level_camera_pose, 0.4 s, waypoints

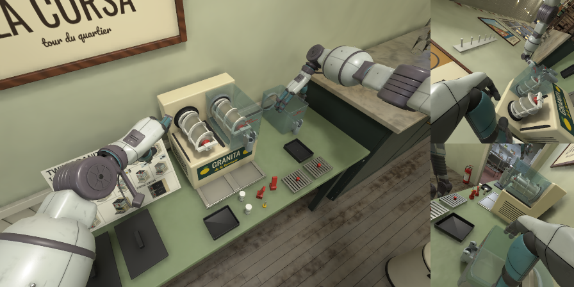R 379 720 888, -1 100 0, -87 -1 -49, 119, tips 21 -21 147, 30 138 150, 6 134 153. L -175 465 421, 1 79 61, -50 53 -68, 28, tips 24 -24 133, 25 -92 135, 8 -54 92. Base. Camera 869, -2 75 66, 100 2 0
R595680472499600500413499451119t500500500i500500500m500500500 L456616355501579561450553432028t500500500i500500500m500500500 B500500500

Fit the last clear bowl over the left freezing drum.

R595677472500600500413500451119t501525506i499478507m500490501 L456616355501579561450553432029
